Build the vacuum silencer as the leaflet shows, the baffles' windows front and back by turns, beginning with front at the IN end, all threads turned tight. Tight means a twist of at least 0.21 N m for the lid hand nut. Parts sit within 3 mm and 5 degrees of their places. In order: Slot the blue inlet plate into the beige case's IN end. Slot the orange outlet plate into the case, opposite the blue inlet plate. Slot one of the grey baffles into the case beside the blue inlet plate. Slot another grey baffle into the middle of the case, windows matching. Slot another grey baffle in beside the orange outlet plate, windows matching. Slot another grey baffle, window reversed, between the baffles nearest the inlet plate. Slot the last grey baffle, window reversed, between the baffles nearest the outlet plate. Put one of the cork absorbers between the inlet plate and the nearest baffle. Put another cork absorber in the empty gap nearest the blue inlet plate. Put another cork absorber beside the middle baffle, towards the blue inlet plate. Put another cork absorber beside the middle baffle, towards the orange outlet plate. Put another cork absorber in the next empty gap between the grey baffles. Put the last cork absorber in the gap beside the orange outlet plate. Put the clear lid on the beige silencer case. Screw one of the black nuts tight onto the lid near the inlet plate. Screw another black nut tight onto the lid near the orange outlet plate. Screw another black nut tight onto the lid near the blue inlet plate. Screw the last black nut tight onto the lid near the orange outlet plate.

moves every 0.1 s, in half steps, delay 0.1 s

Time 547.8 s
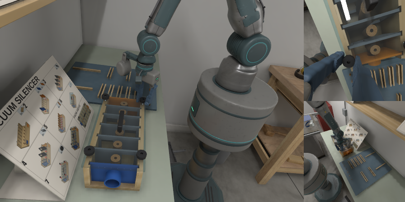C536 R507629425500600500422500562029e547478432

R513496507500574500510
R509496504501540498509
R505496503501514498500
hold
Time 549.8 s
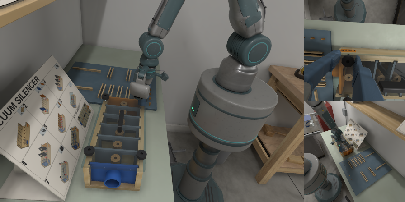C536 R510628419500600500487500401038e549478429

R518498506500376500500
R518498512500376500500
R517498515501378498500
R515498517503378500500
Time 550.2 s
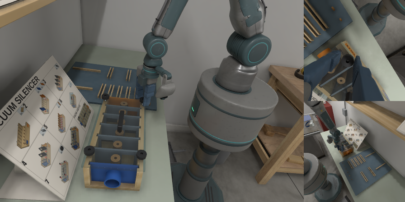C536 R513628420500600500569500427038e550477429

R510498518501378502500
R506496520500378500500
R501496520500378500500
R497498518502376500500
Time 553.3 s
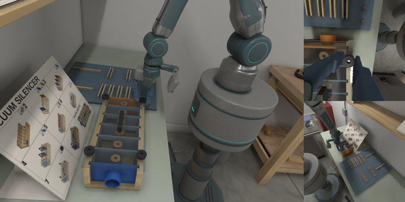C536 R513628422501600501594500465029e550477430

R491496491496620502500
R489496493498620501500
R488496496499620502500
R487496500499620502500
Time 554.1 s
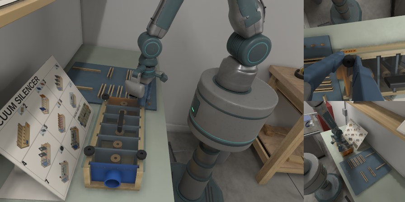C536 R508628420501600500451500413029e548478429

R493496515501618502500
R496496516501620501500
R499496518502620501500
R503496518502620501500
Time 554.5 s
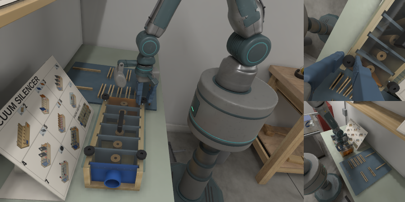C536 R506628422500600500402500481029e547478430

R506496519500620500500
R510496517500620500500
R512496515500616500500
R514496510502598499500
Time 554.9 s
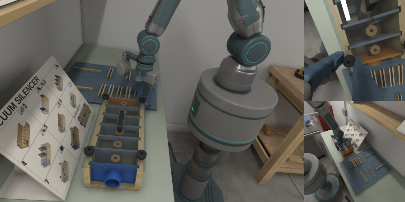C536 R507629425500600499422500562029e547478432

R513496507501572499510
R509496504501540498509
hold
R504496500500502500500
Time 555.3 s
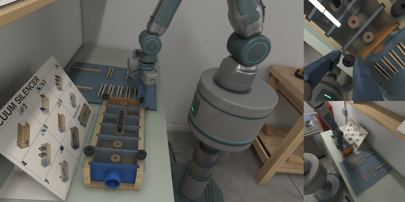C536 R508628426500600500457500590038e548478433

R502496501500496500500
R499496502500484500500
R496498504500464500500
R491498500500430500500
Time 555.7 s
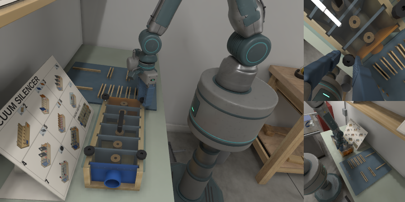C536 R508628426500600500450500587038e548477433

R491498492500398500500
R492498485502380501500
R495498484501378502500
R499498483500378500500
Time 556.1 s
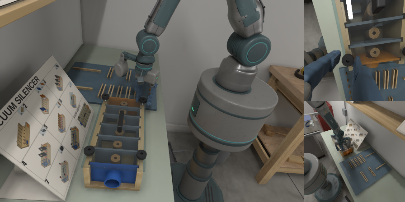C536 R506628424500600500405500532038e547478432

R505498483500378500500
R508498484500376500500
R512496484500376500500
R515496487500378500500
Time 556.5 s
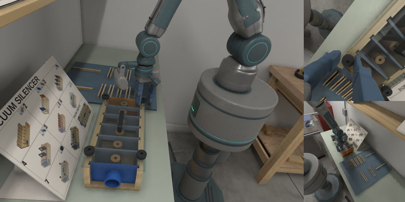C536 R506628421500600500416500446038e547478430

R518498491500378500500
R519498495500378500500
R519498498499378498500
R519498502500378498500
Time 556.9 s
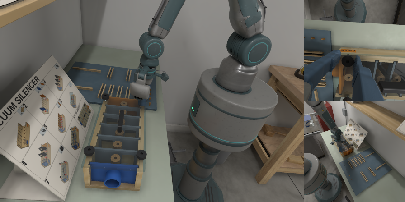C536 R510628419500600500487500401038e549478428

R520498506500378500500
R518498510500378500500
R517498515500376500500
R512498517500376500500
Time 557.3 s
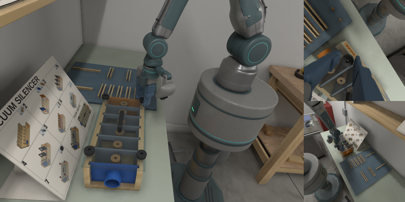C536 R513628420500600500569500427038e550477429

R510498518500378500500
R505496520502378499500
R503496520502378500500
R499498520502376500500
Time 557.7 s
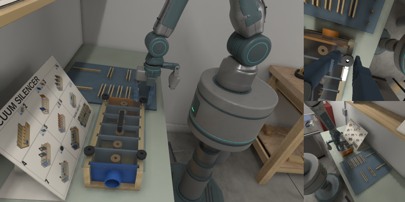C536 R514628423500600500600500507038e550476431

R495498517500376500500
R489498515500378500500
R488498513502382501500
R490498506501402502500
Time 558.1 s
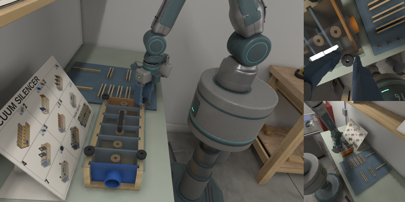C536 R512628427501600500558500581038e550476433

R492498498501428502485
R496498495500462500500
R500498498500486500500
hold
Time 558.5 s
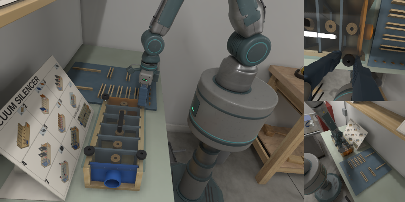C536 R511628427501600500518500598031e549477433

hold
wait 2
R500498500498502500490
hold
hold
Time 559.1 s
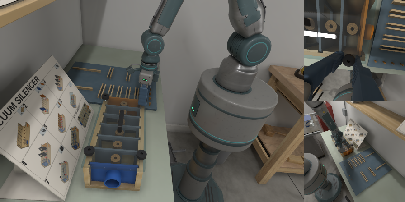C536 R511628427501600500518500598030e549477433

R500498500500500502500
hold
hold
R504498499500528500500
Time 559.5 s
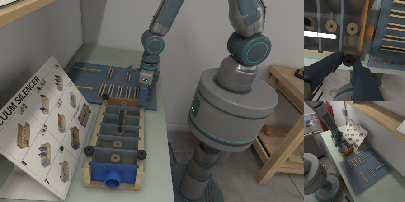C536 R511628426500600500517500599030e549477433

R508498499500558500500
R511498495500588500500
R514498492498606501500
R513498490498618501500
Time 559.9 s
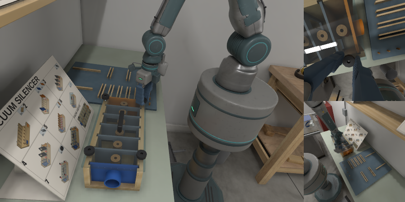C536 R512628426500600501559499580029e549477432

R511498488497620500500
R508498486497620500500
R504498485497620501500
R501496486496620501500
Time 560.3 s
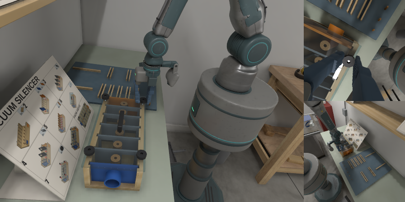C536 R513628423500600501600500507029e550476431

R498496486496620500500
R495496487496620501500
R491496491498620501500
R489496493498620501500
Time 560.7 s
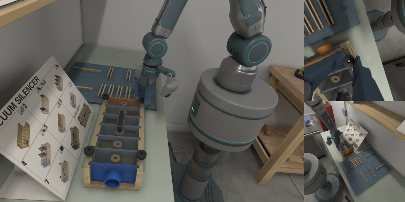C536 R513628421501600501570500429029e550477429

R488496496499620502500
R487496500499620502500
R487496503500620502500
R488496506500620502500
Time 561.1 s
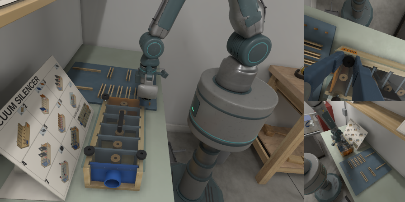C536 R510628419501600500492500400029e549478429

R490496510500620502500
R490496513501618502500
R493496515501618502500
R497496519501620501500
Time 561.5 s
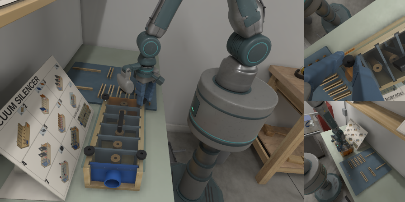C536 R507628421501600500419500441029e548478430

R501496519502620501500
R503496518502620501500
R506496519500620500500
R510496517500620500500
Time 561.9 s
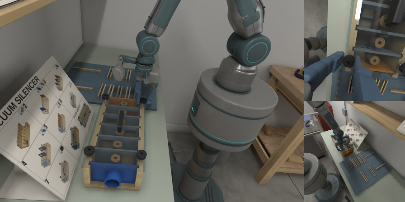C536 R506629423500600500403500524029e547478431

R514496514500616500500
R515496512502598499500
R513496507501574499510
R509496504501540498509
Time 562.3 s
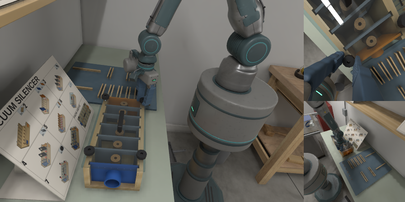C536 R508629426500600500446500584029e548478433

R508496502500514500500
hold
R504496502500496500500
R501496503501484498500
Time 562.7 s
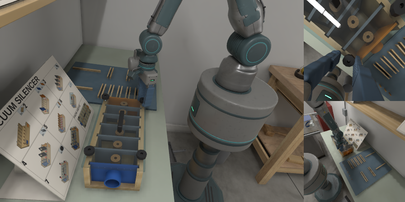C536 R508628426499600500457500590038e548477433

R496498504500468500500
R491498500500436500500
R490498494500406500500
R493498486500390500500
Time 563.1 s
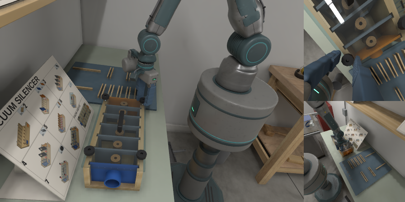C536 R507628426500600500430500571038e548478433

R496498485500386500500
R499498485501386502500
R502498485501386502500
R507498483500388500500
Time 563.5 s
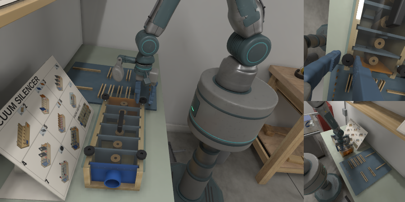C536 R506628423500600500400500498038e547478431

R508496485500388500500
R511498487500388500500
R515498490500386500500
R517498491500386500500
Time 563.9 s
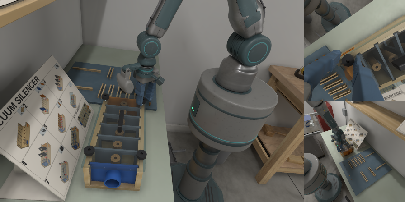C536 R507628420500600500433500426038e548478429

R518496494500388500500
R519498498500388500500
R519498502500388498500
R518498506500388498500
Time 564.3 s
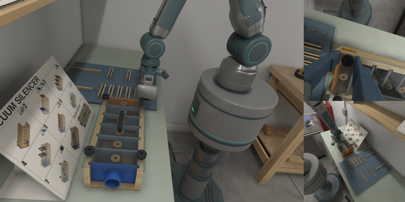C536 R510628419500600500508500400038e549477428

R517498509500388500500
R516498513500386500500
R514498515500386500500
R511498517500386500500
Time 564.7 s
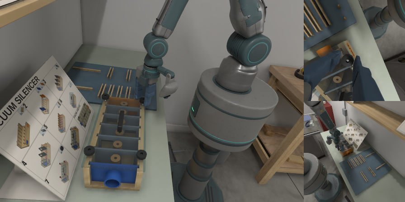C536 R513628420500600500578500438038e550477429

R506498517501390502500
R501496515503410501500
R496496511502434500484
R496498506500464500500
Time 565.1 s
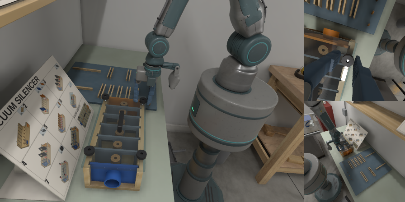C536 R514628423500600500600500504038e550476431

R498498502500488500500
hold
hold
R500498500
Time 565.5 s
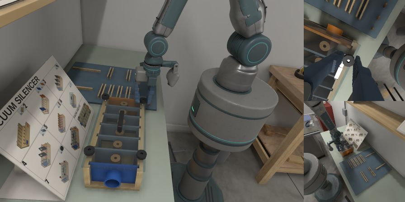C536 R514628424501600500599499514031e550476431

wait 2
R500498498500526502500
R501498494500554502500
R499498492500584500500
R496498490500604500500
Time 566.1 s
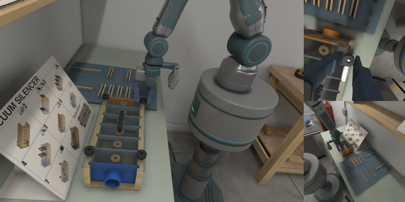C536 R514628423501600500599499490031e550476431

R494498489498614502500
R492498490499616503500
R488498493498616501500
R489498497499618501500
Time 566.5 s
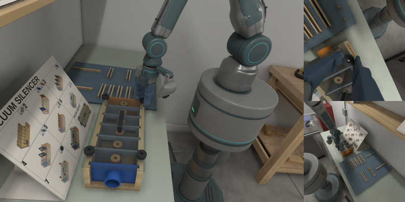C536 R512628420501600500562500422031e550477429

R488498500499618502500
R488498504499616502500
R489498506500616502500
R490498508500616502500
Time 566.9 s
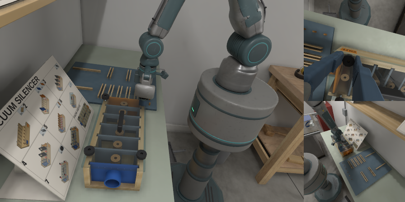C536 R509628419501600500484500401031e549478429

R491498513500616502500
R494498514501616502500
R497498515501616502500
R499496517500616503500
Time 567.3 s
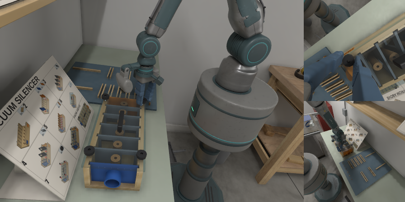C536 R507628421501600500417500444031e548478430

R502496517501616503500
R505498518500614500500
R509498515500598500500
R509498511500574498500
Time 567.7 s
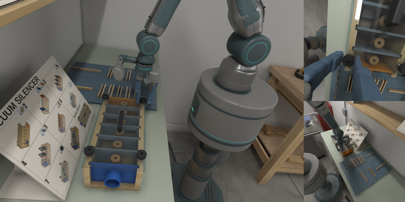C536 R506628424500600499402500521031e547478431

R508496506502542499500
hold
hold
R505496502500502500490
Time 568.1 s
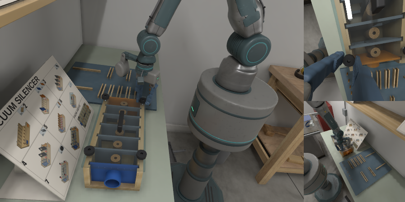C536 R507628424500600500410499544029e548478432

hold
hold
R506498504499516498500
R507498505499530498500
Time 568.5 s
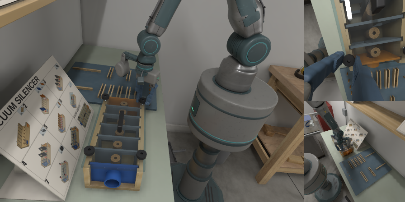C536 R507628424499600500411499545029e548478432

R508498507499544498500
R509498507500548500500
R508498504500536500500
hold
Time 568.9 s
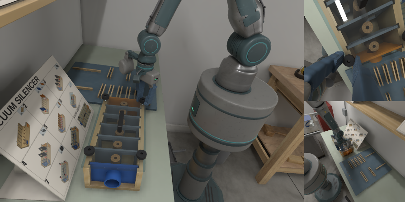C536 R507628425499600500426499567030e548478432

hold
hold
R507498502499518499500
R508498503499532499500
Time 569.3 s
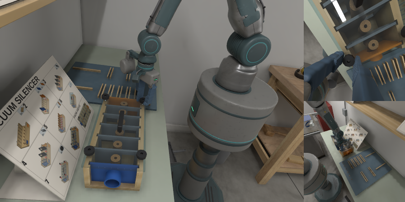C536 R507628425499600500428499570030e548478432

R510498504500544500500
R512498505500550500500
R510498503500536500500
hold
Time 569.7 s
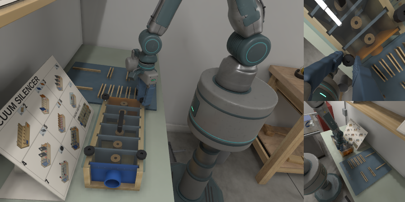C536 R508628426499600500451499587031e548477433

hold
R505498498499502497500
hold
hold
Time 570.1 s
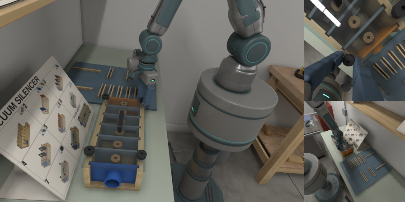C536 R508628426500600501454499589031e548477433

R504498500498502499510
R504498500498502499507
hold
hold
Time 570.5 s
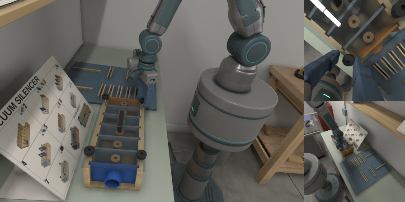C536 R508628426500600500454500589041e548477433

R503498499500498500500
R502498501500488500500
R497498501500474500500
R494498499500446500500
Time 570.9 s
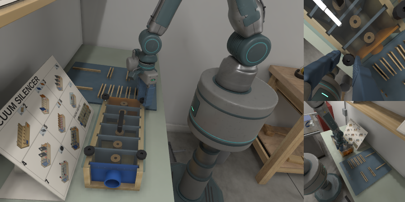C536 R508628426500600500449500586038e548477433

R492498495500422500500
R498498490500426500500
R503498492500444500484
R506496494500470500500
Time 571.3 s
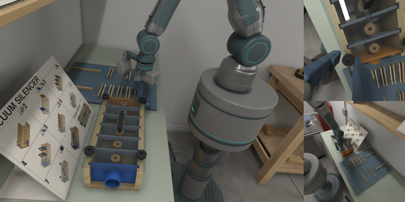C536 R507628425500600500415500553038e547478432

R505496497500488500500
hold
R504496500500502500500
R505496502500516500500
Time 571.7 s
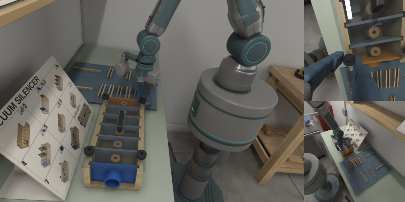C536 R507628425500600500411500545030e548478432

R506496504500532500500
R507496505498546501500
R509498506497552499500
R509498506499536498490
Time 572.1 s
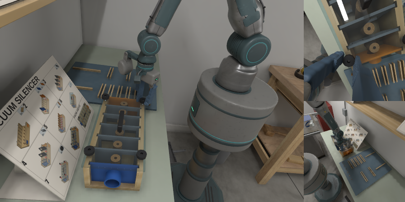C536 R507628425499600500423499564030e548478432

R508498503501518499500
hold
hold
hold
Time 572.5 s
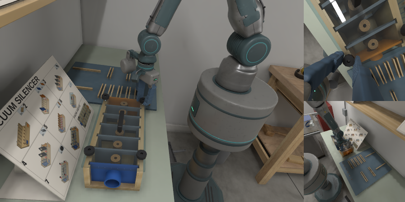C536 R507628425500600500430500571030e548478432

hold
R506498503500504500514
hold
hold
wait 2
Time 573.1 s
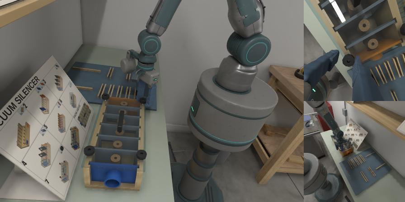C536 R507628426499600500430499572044e548478432

R506498500
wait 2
R503486503
R501472504
R501444504
